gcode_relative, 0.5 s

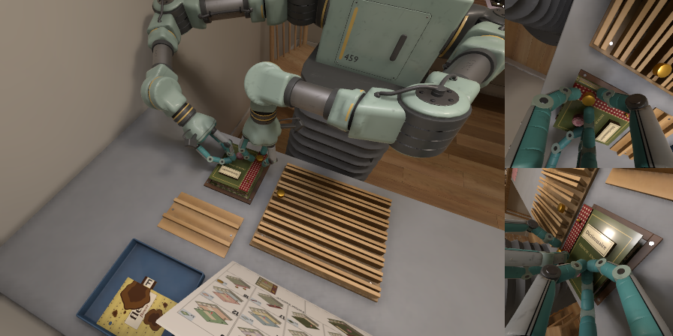R 418 -243 47, -5 74 -67, 5 -66 -75, 0, tips 0 -10 146, 6 1 145, -7 1 145. L 380 -165 56, 0 0 -100, 46 89 0, 28, tips 0 22 147, 19 -11 146, -19 -11 146. Base. Camera 770 4 588, -53 -26 -81, -47 88 2

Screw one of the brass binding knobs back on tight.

T2 G91 G1 X0.1 Y0.1 Z-1.2 A0.0 B0.0 C0.0 S2.3
T2 M100 (thumb) 0.0 -11.7 -3.2
T2 M100 (index) -11.4 6.9 -3.5
T2 M100 (middle) 11.6 6.6 -3.4
